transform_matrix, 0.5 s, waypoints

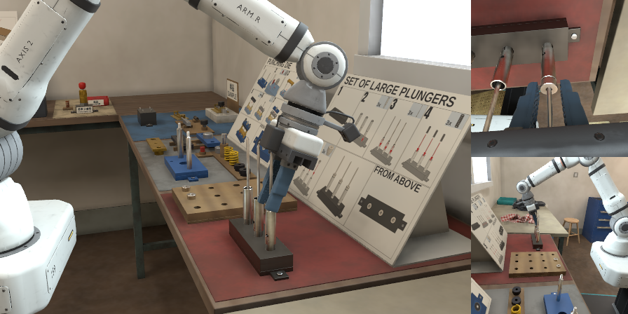R 536 -121 108, -37 -7 -93, 19 -98 0, 24. Camera 403 -899 392, 10 96 -26, 99 -11 -2
matrix: 0.910 0.189 -0.370 0.536 0.175 -0.982 -0.071 -0.121 -0.376 0.000 -0.926 0.108; gripper: 0.024

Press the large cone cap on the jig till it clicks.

matrix: 0.910 0.189 -0.368 0.533 0.176 -0.982 -0.070 -0.122 -0.375 -0.001 -0.927 0.121
